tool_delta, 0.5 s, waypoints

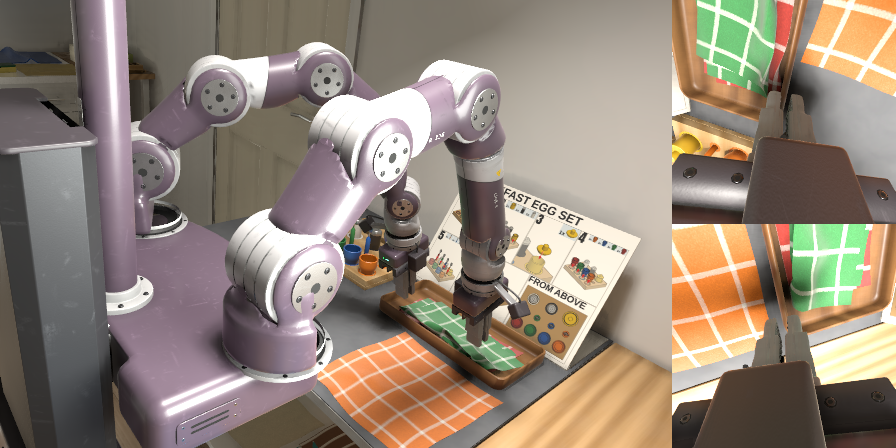R 327 572 826, 20 96 17, 73 -27 62, 9. L 208 572 966, 20 96 18, -73 27 -62, 8. Base. Camera 1474, 5 42 91, 99 -11 0

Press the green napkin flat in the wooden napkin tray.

R499559527495500500491 L499437529504500500492
